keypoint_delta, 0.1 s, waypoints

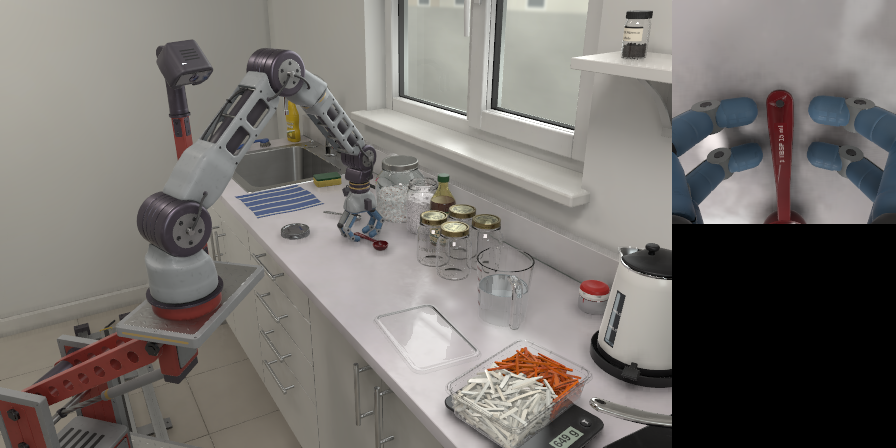R 40 730 1622, 0 100 0, 86 0 50, 32, tips 18 -24 130, 18 24 130, -18 24 130, -18 -24 131. Base. Camera 1638, -2 39 92, 100 5 0

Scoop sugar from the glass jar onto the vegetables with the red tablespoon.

R500501500507499505493499496t500506500i500496500m500497500r500504500 B500500500
